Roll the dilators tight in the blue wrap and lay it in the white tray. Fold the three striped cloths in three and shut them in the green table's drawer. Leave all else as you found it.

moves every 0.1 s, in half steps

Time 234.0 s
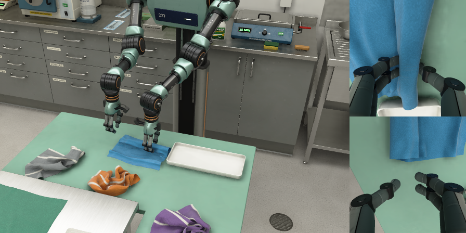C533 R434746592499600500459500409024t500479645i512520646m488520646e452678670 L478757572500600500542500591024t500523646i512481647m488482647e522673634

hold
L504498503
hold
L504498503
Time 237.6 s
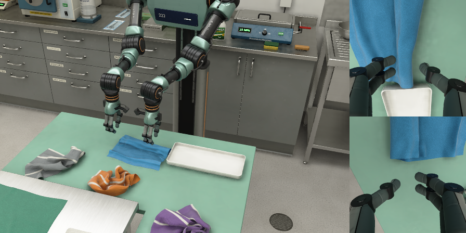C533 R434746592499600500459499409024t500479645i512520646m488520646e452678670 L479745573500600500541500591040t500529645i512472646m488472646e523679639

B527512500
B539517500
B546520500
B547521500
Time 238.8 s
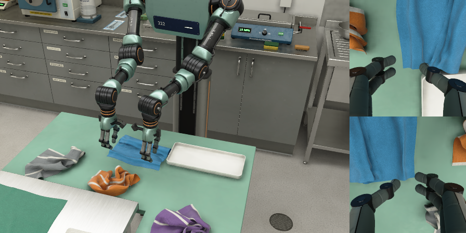C533 R435745562499600499459499409024t500479645i512520646m488520646e452678639 L479745543500600500541500591040t500529645i512472646m488472646e523679609

hold
hold
hold
hold
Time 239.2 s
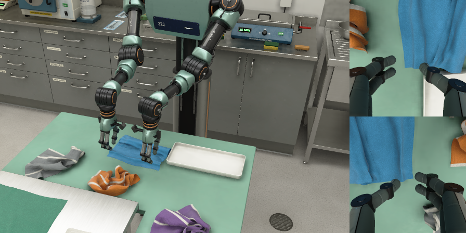C533 R435746561499600500459500409024t500479645i512520646m488520646e452678639 L480746542500600500541500591040t500529645i512472646m488472646e523679609

hold
R501500502t500498500i500502500m500502500 L503500501t500496500i500503500m500504500
R503504501 L503504501t500495500i500504500m500505500
R506508504500498500500 L506508504500498500500t500495500
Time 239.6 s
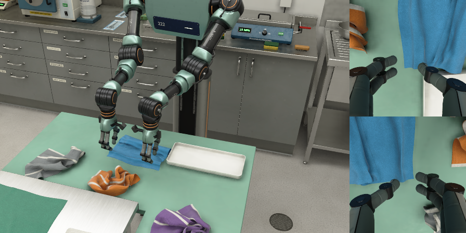C533 R435747561499600500459500409027t500477646i512521646m488522647e452678639 L480747542500600500541500591034t500525645i512475646m488475646e523679609

R509510505 L508512507i500504500m500504500
R510514507500498500500 L510514507500498500500t500495498m500504499
R510518507500498500500 L510518507500496500500t500499500m500502500
R509522505500496500500 L507522506t500495499i500502500m500503500
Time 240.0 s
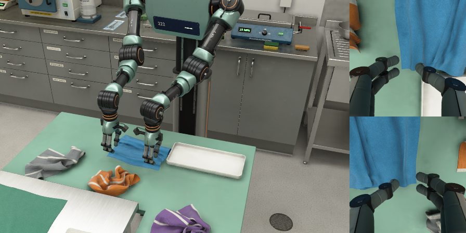C533 R437751562499600500461500408028t500477646i512522647m488522647e453678639 L481750543500600500539500592027t500522645i512478646m488478646e525680609

R505520502 L504522505500498500500t500502501i500499501m500499501
R502520504499498498500 L502520504i500500501
R500520504 L503520505m500499500
R500518504 L502518504i500501500
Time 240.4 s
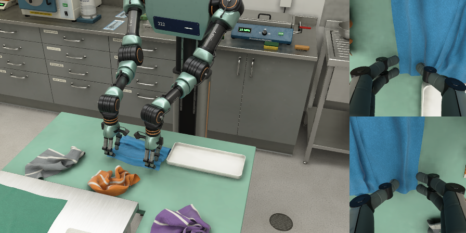C533 R437755562500600500462500407028t500477646i512522647m488522647e452678639 L482755543500600500539500592028t500523645i512477647m488478647e525680609

R502514504 L502514504
R502510504 L501508502
R501504502 L502506504
R501500502
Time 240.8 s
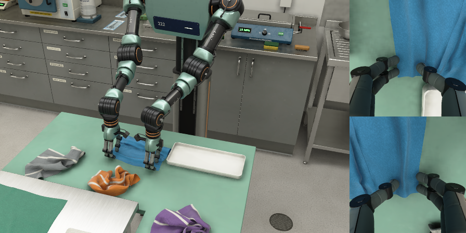C533 R437758562500600500462500408028t500477646i512522647m488522647e451677638 L482758543500600500539500592028t500523645i512478647m488478646e525679608

hold
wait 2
R502500504 L501500502
R502502504 L501502502
R500504504 L502502504500498500500
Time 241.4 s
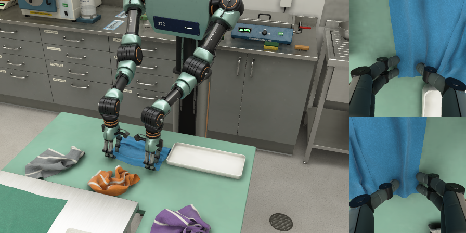C533 R437758562500600500462500407027t500477645i512522646m488522646e451677637 L482758543500600500539500592028t500523645i512479646m488478646e525679608

L502504504i500499500
L501504502500500500500
hold
hold
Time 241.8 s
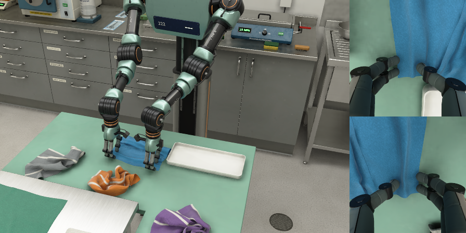C533 R437758562500600500462500407027t500477645i512522646m488522646e451676637 L482758543500600500538500593028t500523645i512478646m488478646e525678607

Rt500504500i500495500m500495500 Lt500496500i500504500m500505500
R502506504 L502504504
Rt500504500 Lt500496500i500504500
R502504504t500504500i500495500m500495500 Lt500496500i500504500m500505500
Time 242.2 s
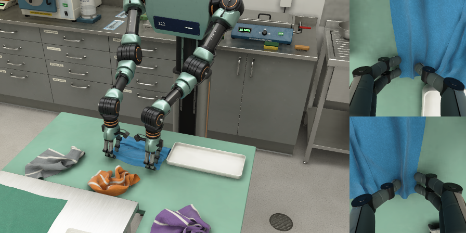C533 R437758562500600500462500408020t500481645i512518646m488518646e450676637 L482758543500600500538500593021t500520645i512482646m488482646e525678607

Li500504500
Rt500503500i500496500m500496500 Lt500497500i500504500m500504500
Rt500503500i500495500m500496500 L502506504t500497500i500504500m500504500
Rt500503500m500496500 Lt500497501i500504500m500504500
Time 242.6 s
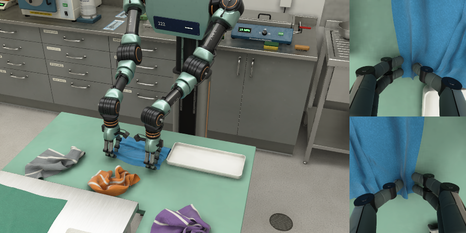C533 R437758562500600500462500408013t500484645i512514646m488515646e450676637 L482758543500600500538500593014t500517645i512485646m488486646e525678607

Rt500503501i500496500m500496500 Lt500497501i500504500m500504500
Rt500503501i500496500m500496500 L504504505t500497501i500504500m500504500
R500506504t500503500i500496500m500496500 Lt500496500i500504500m500504500
Rt500504500i500496500m500496500 Lt500496500i500504500m500504500
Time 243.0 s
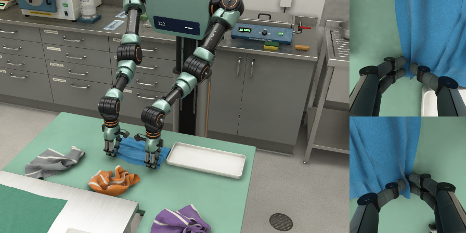C533 R437758562500600500462500407004t500488645i512509646m488510646e450676637 L482758544500600500538500593005t500512645i512490646m488491646e525679607

R499504503i500496500m500496500 Lt500496500i500504500m500505500
Rt500503500i500496500m500496500 L501506502t500497501i500504500
Rt500503501i500495500m500496500 Lt500497501i500504500m500504500
Rt500504500m500496500 Lt500497500i500505500m500505500
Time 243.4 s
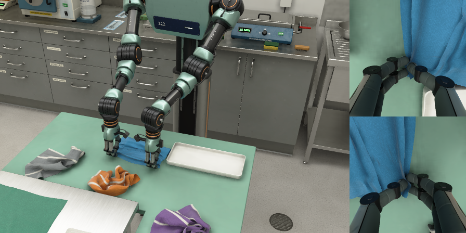C533 R437758562500600500462500408000t500492645i512505646m488506646e450676637 L482758543500600500538500593000t500508645i512494647m488494647e525678607

Ri500495500m500496500 L502504504t500501500i500505500m500505500
Rt500499500m500495500 Li500506500
Rt500506498i500495498m500496498 Lt500490495i500508496m500508496
Rt500516492i500488494m500488494 L503506505t500479490i500514492m500514492
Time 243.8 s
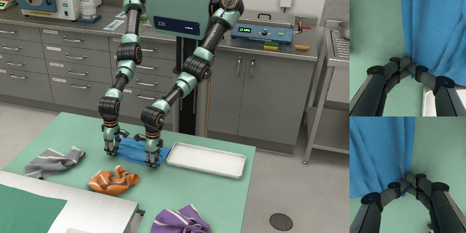C533 R437758561500600499462500408000t500491646i512504647m488503647e450676637 L481758543500600500538501593000t500509646i512497647m488497647e525678607

Rt500526485i500481489m500482489 Lt500472484i500519488m500519488
Rt500527484i500479488m500480489
hold
R500502504t500525485m500481489
hold
R500504504
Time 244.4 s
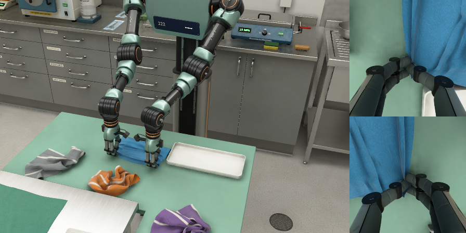C533 R437758562500600500462500408000t500494645i512503646m488503646e451676637 L481758543500600500538500593000t500506645i512497646m488497646e525678607

hold
hold
L504506503
R500506504
hold
R500504504 L504504503
hold
hold
L504506503
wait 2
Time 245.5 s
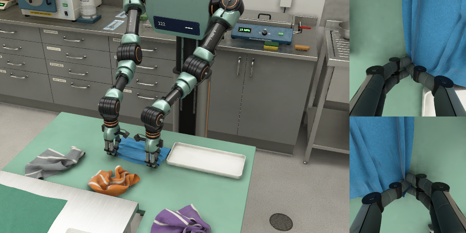C533 R437758562500600500462500408000t500494645i512503646m488503646e450676637 L481758543500600500538500593000t500506645i512497646m488497646e525678607

hold
L504504503
R500502504499500498500 L504502503501500502500
R500498504498500496500 L504500505502500504500
R501494506499500494500 L504496505503502507500
R499490507498502492500 L504490505504502509500
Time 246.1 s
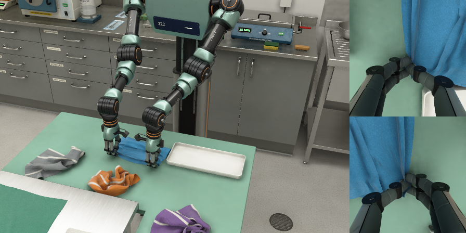C533 R437758562502600499462500407000t500494645i512503646m488503646e450677638 L481758544498600501538500592000t500506645i512497646m488497646e526680608

R499484507495502489500 L504484505505500511500
R500480509494502487500 L505480506506500513500
R501480513494500487500 L506478508506502513500
R503478512494500487500 L507478510506502513500
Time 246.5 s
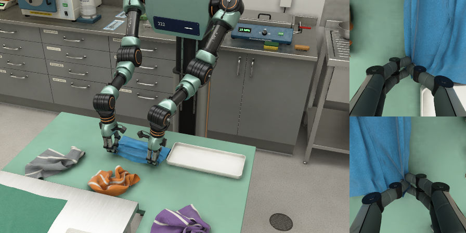C533 R437754563511599495461500408000t500494645i512503646m488503646e450681642 L482754544489599505539500592000t500506645i512497646m488497646e529683609

R503478512493500486500 L507478510507502514500
R503476512493502486500 L507478510505502515500
R502476514492502488500 L508476512502502514500
R505474520490500489500 L509474515502502514500
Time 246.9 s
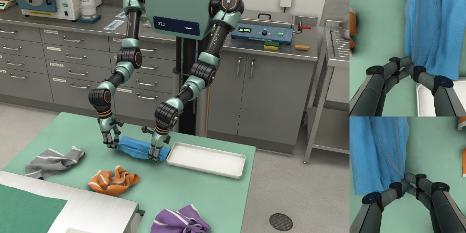C533 R438750565521597490460499408000t500494645i512503646m488503646e449686647 L483750546478597509540501592000t500506644i512497646m488497646e533686612

R507474523490500489500 L510474522501502515500
R508474527490500489500 L512474525501502515500
R509474529489502490500 L515476526501502515500
R510478531489502490500 L514478525501502515500
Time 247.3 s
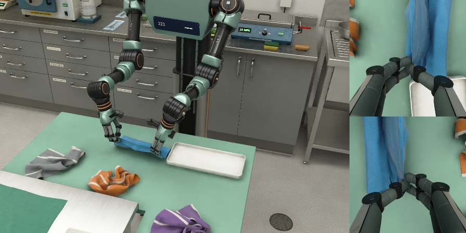C533 R440745570528594483460495409000t500494645i512503646m488503646e451691655 L485745551468594510541505591000t500506644i512498646m488496646e538691617

R513482532489500492500 L513482527500502513500
R513484532490500493500 L514484529499502512500i500518490
R513486533491500495500 L514488531498502510500
R512490534492500497500 L514490531497502508500
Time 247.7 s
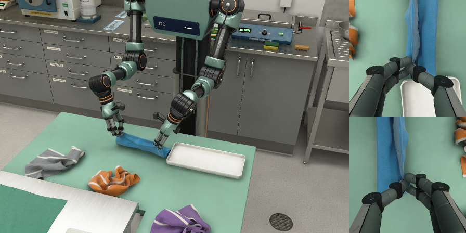C533 R442742575532592476459491409000t500494645i512503646m488503646e453696664 L487742556461591509542509590000t500505644i512498646m488496646e543696624

R513492533492500497500 L514492531497502508500
R512494530495500498500 L513494527496500506500
R509494524495500498500 L510494522498500505500
R506496517 L507496514
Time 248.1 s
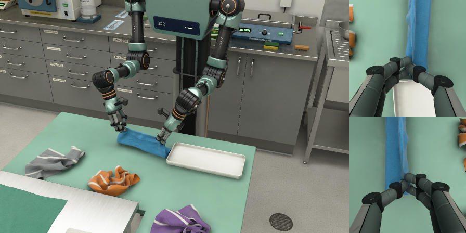C533 R445740582534590471458487410000t500494645i512503646m488503646e456698672 L490740562456589507542513590000t500505644i512498646m488496646e547698630

R503500512 L504498509
hold
hold
hold
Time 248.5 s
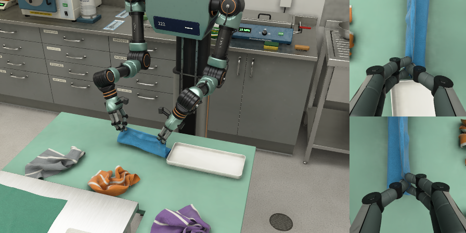C533 R446740583534589471458486410000t500494645i512503646m488503646e457699673 L490740563456589508542513590000t500505644i512498646m488496646e547699631

hold
R502498504 L502498504498500501500
R503498507497500499500 L503500505
R503500512496500500500 L505500511496500502500
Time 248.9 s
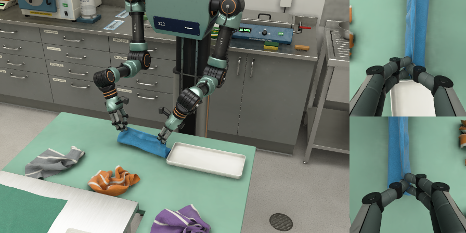C533 R446740584534589470458486410000t500494645i512503646m488503646e457699674 L490741564455589507542514590000t500505644i512498646m488496646e548699632

R505502515496500500500 L507500514495500503500
R507504519494500501500 L508504518495502503500
R510506522492500502500 L508506523495502503500
R512510525492500502500 L509508524494500505500
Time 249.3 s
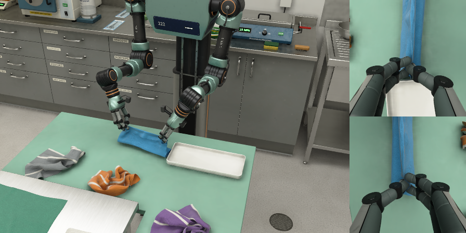C533 R447741587534588466458482411000t500494645i512503646m488503646e460700679 L491742567454589504542518589000t500505644i512498646m488496646e549700637

R512510525490500502500 L511510524492500506500
R512512525490500502500 L511512524491500504500
R510514522490500502500 L508512523491500504500
R508516521490500502500 L508514521489502505500
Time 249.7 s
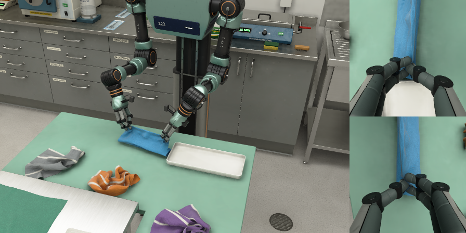C533 R450745592532586460459474413000t500494645i512503646m488503646e464701687 L493745572450587498541526587000t500505644i512498646m488496646e553702645

R508518521489500505500 L508516518489500505500
R508520518489500505500 L508518516489500505500
R508522518491500504500 L508520516491500504500
R507520514491500504500 L507518514491500504500
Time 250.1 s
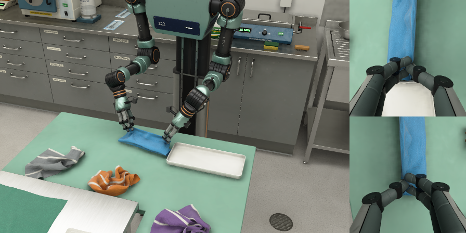C533 R451749595529584454460467415000t500494645i512503646m488503646e467701694 L495749575447585492541534585000t500505644i512498646m488496646e556702653

R503518512493500503500 L505516511493500503500
R502516510495500503500 L504514509495500503500
R502514508496500502500 L503512507496500502500
R503510505 L503506505
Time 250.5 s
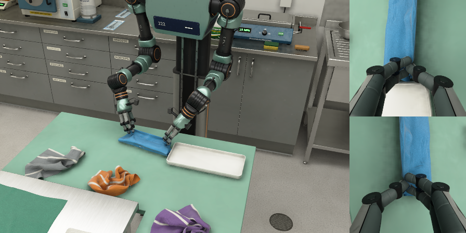C533 R452753597528583451460463416000t500494645i512503646m488503646e469701698 L495752576446583489540537584000t500505644i512498646m488496646e557702656

R502506504498500501500 L502504504
hold
hold
R501498502
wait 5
L500500500
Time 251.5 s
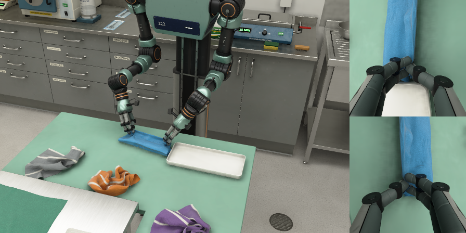C533 R452753597527582450460463416000t500494645i512503646m488503646e469701698 L495752576446583489540537584000t500505644i512498646m488496646e557702657

hold
L501498502
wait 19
R502500504 L502500504
R503502505 L501500506
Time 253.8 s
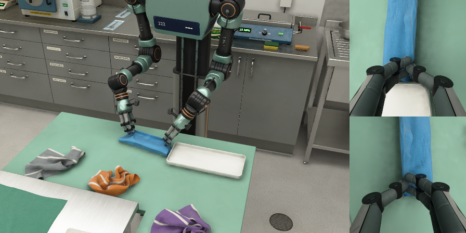C533 R452754597527582450460463416000t500494645i512503646m488503646e469701698 L495753576446583489540537584000t500505644i512498646m488496646e557702657

R503502507 L502500508
R505502506 L502502508
R505502506 L502502508
R503502505
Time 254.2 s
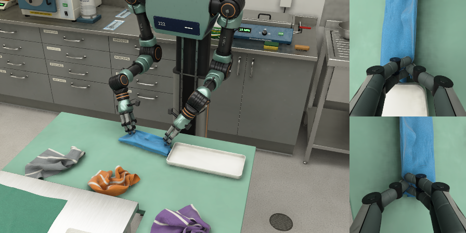C533 R453754598527582450460462416000t500494645i512503646m488503646e470701699 L496753578446583489540537584000t500505644i512498646m488496646e557702658

R503500505 L502500504
R502500504
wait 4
Rt500522487i500484491m500484491 Lt500480488i500514492m500517491
Rt500508494i500496496m500496496 Lt500493495i500502497m500505496
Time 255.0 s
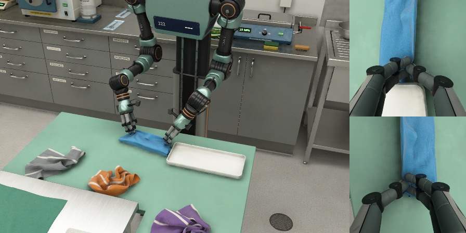C533 R453755598527582450460463416000t500494645i512503646m488503646e470701700 L496754578446583489540537584000t500505644i512498646m488496646e558702658

Rt500492500i500511500m500510500 Lt500509500i500488500m500490499
Rt500486501i500516501m500515501 Lt500515501i500483501m500485500
Rt500484502i500517501m500517501 Lt500517502i500482502m500483501
Rt500490501i500510501m500510501 Lt500510501i500489501m500489501
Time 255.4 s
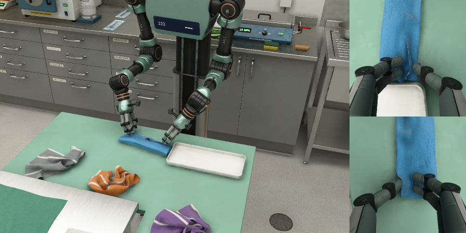C533 R453755598527582450460463416019t500481645i512518646m488517646e470701700 L496754578446583489540537584021t500519645i512482646m488482646e558702658

Rt500497500i500504500m500504500 Lt500503501i500496501m500496501
hold
Ri500499500 L502498504t500499500i500501500m500501500
R502498504
R503498507 L501498506
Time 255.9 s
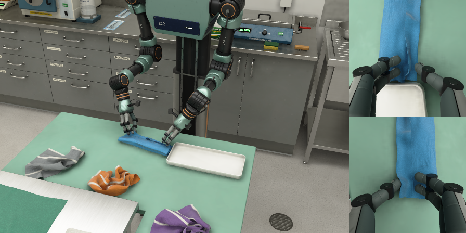C533 R453755599527582450460463416022t500479645i512519646m488519647e470701700 L496754578446583489540537584023t500520645i512481647m488480647e558702658

R504498509 L502498508
R502498508 L504498509
L504498509
L502498510
